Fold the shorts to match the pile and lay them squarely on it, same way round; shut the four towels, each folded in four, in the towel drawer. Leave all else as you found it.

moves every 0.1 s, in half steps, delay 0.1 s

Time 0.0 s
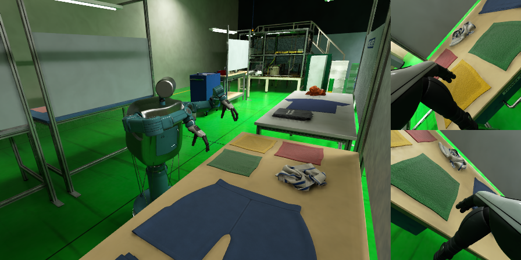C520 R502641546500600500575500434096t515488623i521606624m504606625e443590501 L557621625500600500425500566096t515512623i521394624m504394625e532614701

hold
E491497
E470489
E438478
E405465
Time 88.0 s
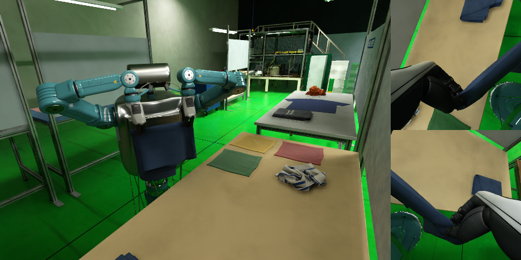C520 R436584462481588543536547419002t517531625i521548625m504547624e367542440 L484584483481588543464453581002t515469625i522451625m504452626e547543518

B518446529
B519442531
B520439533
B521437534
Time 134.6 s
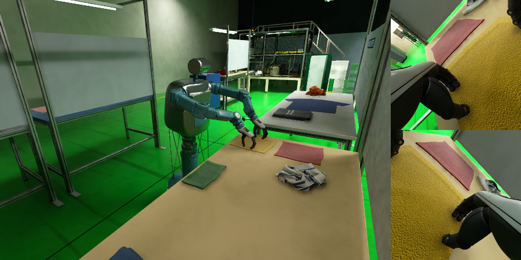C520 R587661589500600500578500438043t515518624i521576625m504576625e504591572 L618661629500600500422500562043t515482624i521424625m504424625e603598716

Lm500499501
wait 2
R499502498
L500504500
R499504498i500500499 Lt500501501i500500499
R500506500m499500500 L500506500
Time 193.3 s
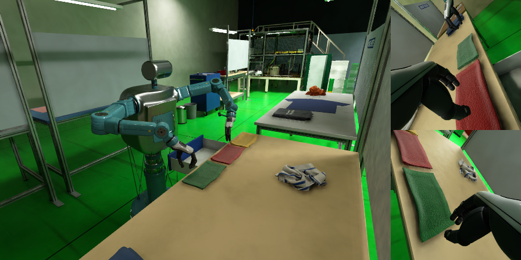C520 R484638485500600500600500498024t515527624i521566625m504566625e389579484 L550641576501599488524512596049t515485624i521421625m504421626e538566668

L496502473508524498500
L494504478508522498500
L495504480506520499500
L494504483506518499500
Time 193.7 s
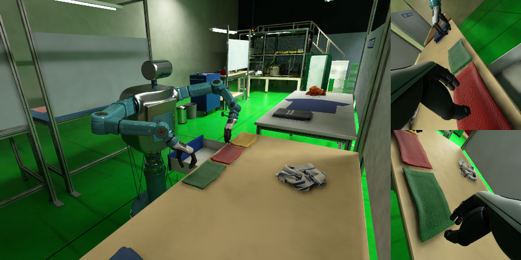C520 R484638485500600500600500498024t515527624i521566625m504566625e389579484 L549641571500600494541506591049t515485624i521421625m504421626e539567657

L493502485506516499500
L493502490506516499500
L494504492506514499500
L494504492504512498500
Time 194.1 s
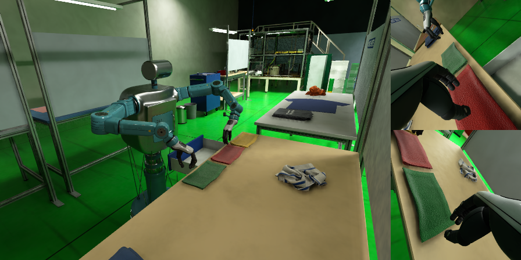C520 R484638485500600500600500498024t515527624i521566625m504566625e389579484 L547642569500600499553501585049t515485624i521421625m504421626e539568649

L497502495
hold
hold
L500474509
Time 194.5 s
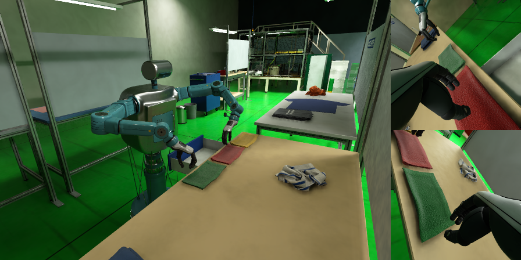C520 R484638485500600500600500498024t515527624i521566625m504566625e389579484 L547642568500600499555500583049t515485624i521421625m504421626e538569648

L497448517
L496436520503500501500
L496442520
L497464512
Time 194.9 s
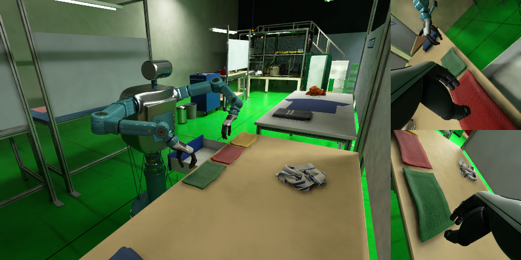C520 R484638485500600500600500498024t515527624i521566625m504566625e389579484 L546631572500600500555500583049t515485624i521421625m504421626e537561652

hold
L500498500
hold
hold
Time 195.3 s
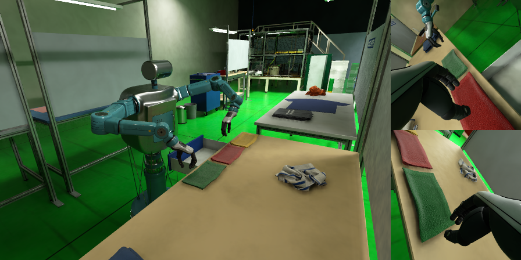C520 R484638485500600500600500498024t515527624i521566625m504566625e389579484 L546629572500600501555500583049t515485624i521421625m504421626e537560653

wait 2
L503500503497500499500
L505498506497502497500
L510494513497504497500e499492512
L516492517494504496500e499490516
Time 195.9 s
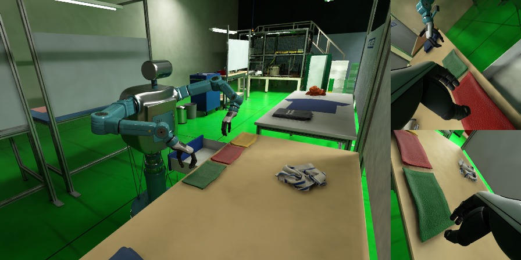C520 R484638485500600500600500498024t515527624i521566625m504566625e389579484 L547629573501600499556500583049t515485624i521421625m504421626e537560654

L521490521492504493500e496488524
L523488527490506492500e496488528
L528486531487508491500e495488533
L529484535486508489500e493486538
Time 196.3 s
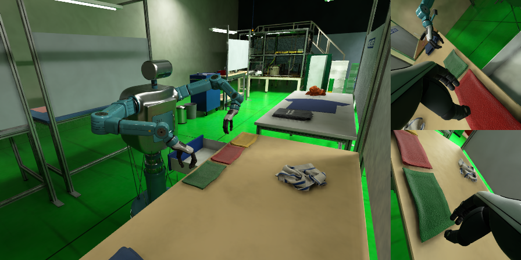C520 R484638485500600500600500498024t515527624i521566625m504566625e389579484 L551626577505600493559502581049t515485624i521421625m504421626e537558659

L532478540483508486500e491484544
L532482545482508484500e490490551
L534480546479508483500e488490554
L533478548476508482500e485492558
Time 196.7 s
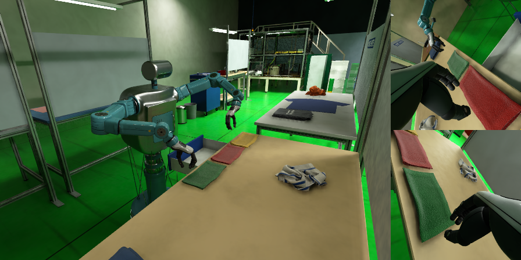C520 R484638485500600500600500498024t515527624i521566625m504566625e389579484 L558623585514597481564506577049t515485624i521421625m504421626e535555668

L531478552476510480500e482496561
L529480553473508479500e480498562
L527482554471508476500e477504565
L524482553468506473500e474508567
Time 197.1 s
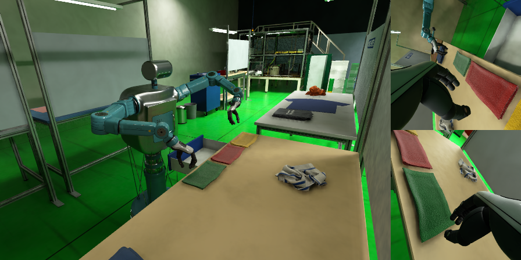C520 R484638485500600500600500498024t515527624i521566625m504566625e389579484 L565618595526589462569510571049t515485624i521421625m504421626e531554681

L523484549467506471500e472518568
L518486544465504472500e471526566
L513488542464502470500e468532565
L509490538463500467500e469540561
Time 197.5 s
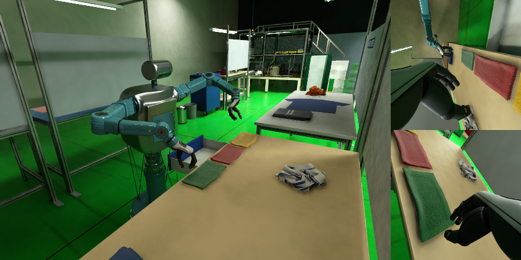C520 R484638485500600500600500498024t515527624i521566625m504566625e389579484 L570614604540570441574512566049t515485624i521421625m504421626e525558695

L504494529462500465500e469548556
L501496522462496465500e472558548
L497498512462494465500e470566545
L490498502462492465500e474572534
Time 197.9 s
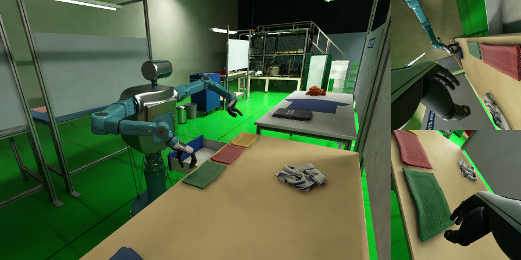C520 R484638485500600500600500498024t515527624i521566625m504566625e389579484 L572611610555540426577512563049t515485624i521421625m504421626e519568707

L486500493464492464500e479576525
Re501502502 L481500482464490464500e481580515
L478500471465488468500e486586504
L475494456468486469500e491588491
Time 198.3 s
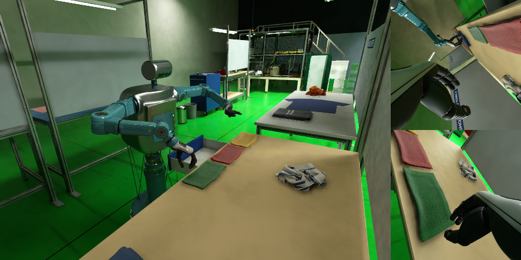C520 R484638485500600500600500498024t515527624i521566625m504566625e389579484 L569610609565505424575510565049t515485624i521421625m504421626e514584713

L478500446472482473500e496592478
L486500432477478480500e504594461
L504516417489476494500e513594443
L526536409506478513500e522582428
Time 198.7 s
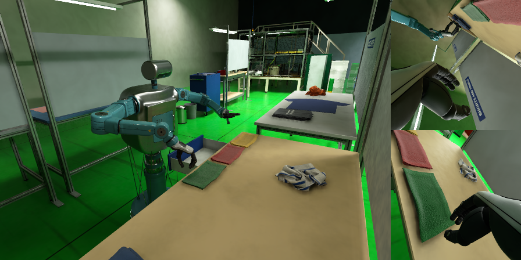C520 R484638485500600500600500498024t515527624i521566625m504566625e389579484 L566608596574475437566511574049t515485624i521421625m504421626e514608705

L547556410521482532500e528562421
L555568424531486548500e530540422
L553576438532490556500
L544576451532492560500
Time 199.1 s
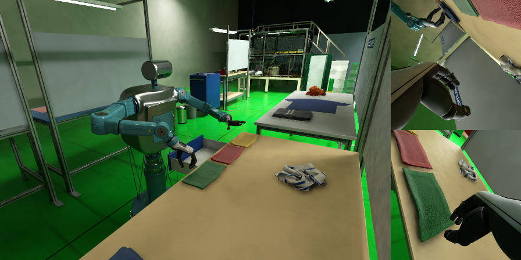C520 R484638485500600500600500498024t515527624i521566625m504566625e389579484 L574619580583498444555514582049t515485624i521421625m504421626e518618692

L530570460533494562500e527506435
L512560464532496560500e524504434
L496548467531500558500e524498436
L484538470530502555500e524490436
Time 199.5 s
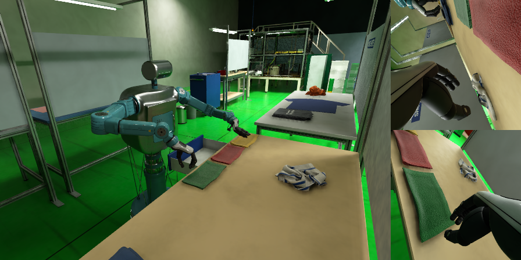C520 R484638485500600500600500498024t515527624i521566625m504566625e389579484 L580635571576545453545516588049t515485624i521421625m504421626e524619678

L472528473530504550500e523486439
L465516477529506548500e521482440
L459508482529508544500
L456498485527510540500
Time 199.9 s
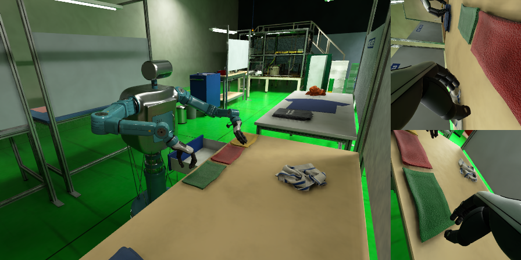C520 R484638485500600500600500498024t515527624i521566625m504566625e389579484 L573643565551578464542514590049t515485624i521421625m504421626e529617665

L456492490526510537500
L457486493526510532500
L459482497524510529500
L460480499522510525500
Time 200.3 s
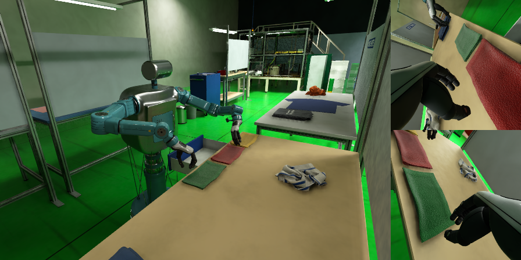C520 R484638485500600500600500498024t515527624i521566625m504566625e389579484 L563642563525594478545509589049t515485624i521421625m504421626e532612655

L463478502518510520500
L469478503516510517500
L473480504516508515500
L478482504515506513500
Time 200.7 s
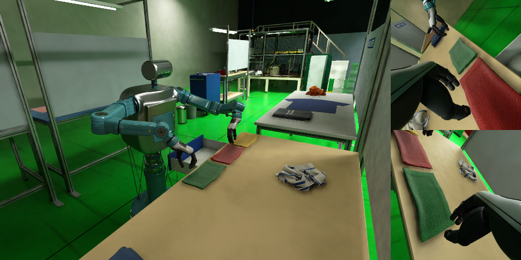C520 R484638485500600500600500498024t515527624i521566625m504566625e389579484 L555638564509599491551504586049t515485624i521421625m504421626e534607648

L482486504511506510500
L488488503508504507500
L492492502504502505500
hold
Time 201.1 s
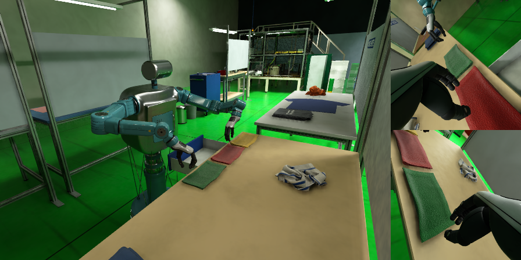C520 R484638485500600500600500498024t515527624i521566625m504566625e389579484 L550634565501600499554500584049t515485624i521421625m504421626e534604644

hold
hold
L502514499
L503530501
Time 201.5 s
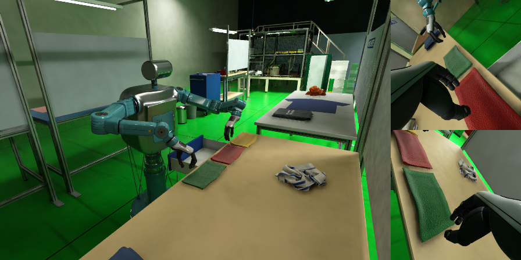C520 R484638485500600500600500498024t515527624i521566625m504566625e389579484 L550634565500600500554500584049t515485624i521421625m504421626e534604644

L503546501
L503552501502500499500
L502556499
L500558500
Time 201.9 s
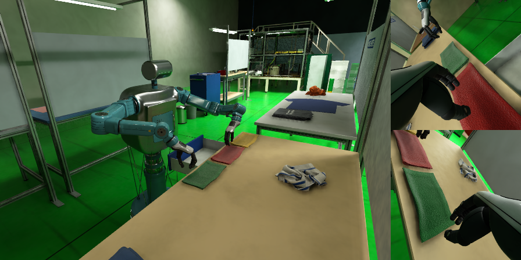C520 R484638485500600500600500498024t515527624i521566625m504566625e389579484 L551644565500600500554500584049t515485624i521421625m504421626e533607644

L500558500
L500554500
L500546500
L500536500
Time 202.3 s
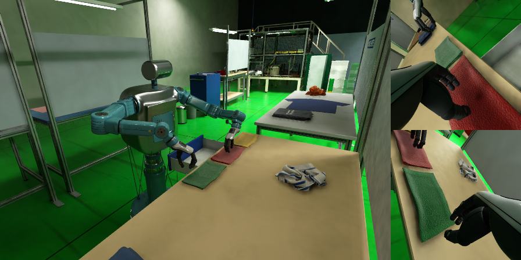C520 R484638485500600500600500498024t515527624i521566625m504566625e389579484 L551656565500600501554500584049t515485624i521421625m504421626e531612644

L500520500
hold
hold
hold
L503502501
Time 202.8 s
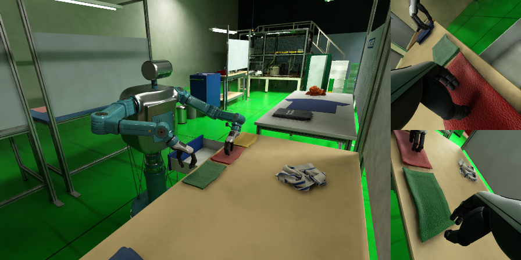C520 R484638485500600500600500498024t515527624i521566625m504566625e389579484 L550659565500600500554500584049t515485624i521421625m504421626e530614643

L502506499
L500508500
L500510500500498500500
L500512500
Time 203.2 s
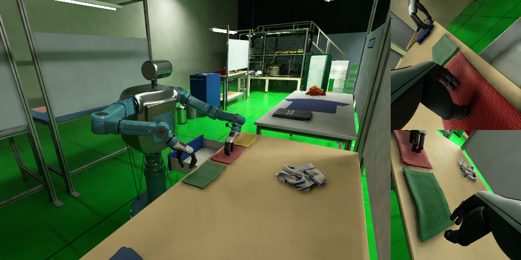C520 R484638485500600500600500498024t515527624i521566625m504566625e389579484 L551660565500600500554500584049t515485624i521421625m504421625e530614643

L500512500
L500500500i500499500
Lm500499500
hold
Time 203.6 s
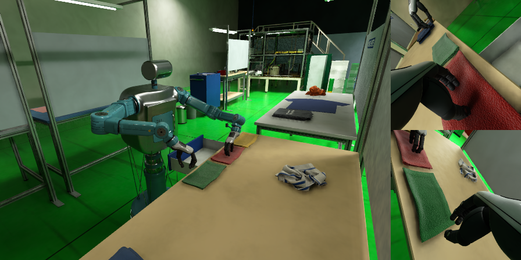C520 R484638485500600500600500498024t515527624i521566625m504566625e389579484 L551660565500600500554500584049t515486624i521422625m504421625e530615643

Li500499501
hold
Li500499500
hold
L501504502i500498500
L501506502
Lt501501500
L500506500
hold
L500508500
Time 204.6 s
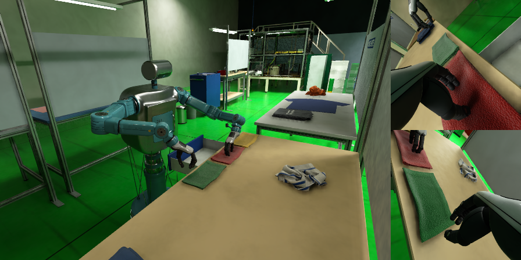C520 R484638485500600500600500498024t515527624i521566625m504566625e389579484 L551661565500600500554500584050t515485624i521421626m504421625e530615643

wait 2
Lt501500500i500501500
Lt500495500i500505500m500504500
hold
Li500505500m500504500
L501508502t500496500i500506500m500504500
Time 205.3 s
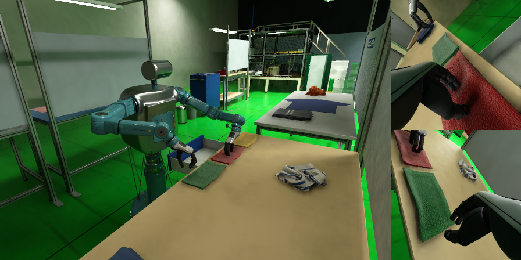C520 R484638485500600500600500498024t515527624i521566625m504566625e389579484 L551661565500600500554500584044t515483624i521424626m504424625e530615643

Lt500496500m500504501
Lt500496500i500506500m500504501
Lt500495500i500506500m500505500
Lt500495500i500506500m500505500
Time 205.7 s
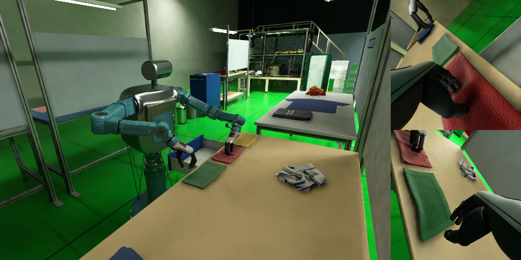C520 R484638485500600500600500498024t515527624i521566625m504566625e389579484 L551661565500600500554500584037t515480624i521429626m504428625e530615643

Lt500495500i500507500m500505500
Lt500495500i500507500m500505500
Lt500494500i500507500m500505500
Lt500494500i500508499m500505500
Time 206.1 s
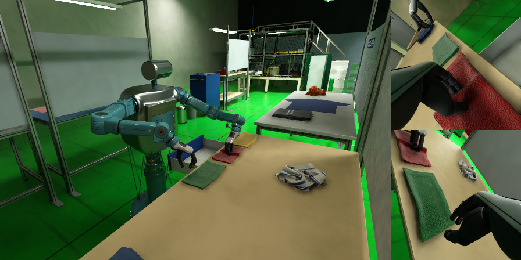C520 R484638485500600500600500498024t515527624i521566625m504566625e389579484 L551661565500600500554500584026t515476625i521436626m504435625e530615643

Lt500494499i500508499m500505500
Lt501493499i500507499m500505500
Li500506500m500505500
Li500506500m500505500
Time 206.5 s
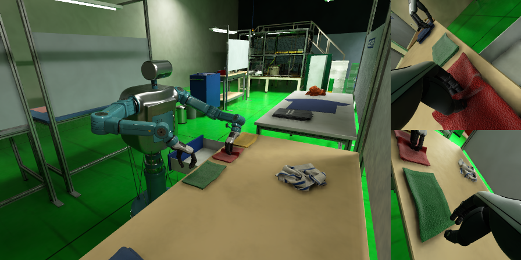C520 R484638485500600500600500498024t515527624i521566625m504566625e389579484 L551661565500600500554500584014t515471624i521443626m504440625e530615643

Lt500499500i500507499m500505500
Li500508498m500506500
Li500504499m500506500
Lm500506499
